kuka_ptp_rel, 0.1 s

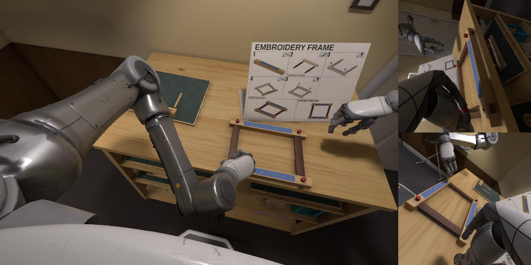R joints 52 73 -59 92 122 -64 -72, 591 -366 108, 0 4 -100, 0 100 4, 17, tips 15 28 134, 17 74 135, 7 47 80, -11 43 71. L joints 72 19 -121 130 -6 -102 68, 426 -29 63, 64 31 -70, -48 88 -5, 1, tips 18 -38 122, 19 -63 124, 7 -48 70, -11 -46 62. Torso joints 745. Base. Head 13 55. Camera 126 13 632, 56 13 -82, 23 -97 0

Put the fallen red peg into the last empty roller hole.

R: PTP_REL {A1 -0.02, A2 0.00, A3 0.01, A4 -0.04, A5 0.03, A6 -0.02, A7 -0.05}
R: GRIP(16.7)
L: PTP_REL {A1 -0.08, A2 -0.09, A3 -0.02, A4 -0.19, A5 -0.02, A6 0.07, A7 0.00}
L: GRIP(0.0)
L: SET_index({index_x 0.8, index_y -1.1, index_z 0.5})
L: SET_middle({middle_x 0.0, middle_y 1.0, middle_z 1.6})
L: SET_ring({ring_x 0.0, ring_y 0.9, ring_z 1.0})
